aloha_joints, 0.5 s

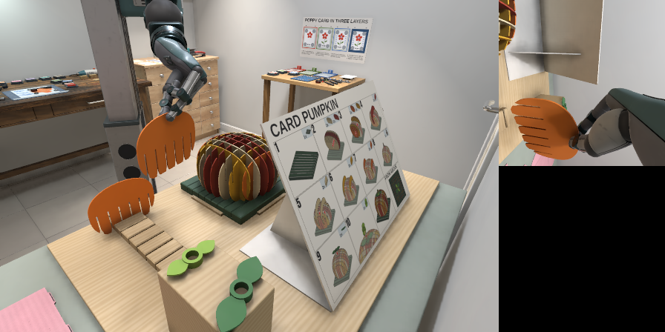R joints 88 62 96 -41 -57, 66 -679 1101, -48 -58 -66, 70 -71 11, 0, tips 15 40 125, 16 53 126, 7 44 66. Torso joints 941. Base. Camera 69 -1149 1246, 25 84 -47, 96 -28 1
[1.532, 1.077, 1.679, -0.711, -0.992, 0.00, 0.015, 0.040, 0.125, 0.016, 0.053, 0.126, 0.007, 0.044, 0.066, 0.941, 0.000, 0.000, 0.000]

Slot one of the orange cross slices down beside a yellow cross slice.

[1.517, 1.086, 1.657, -0.697, -0.989, 0.00, 0.016, 0.047, 0.123, 0.017, 0.046, 0.124, 0.006, 0.044, 0.066, 0.941, 0.000, 0.000, 0.000]
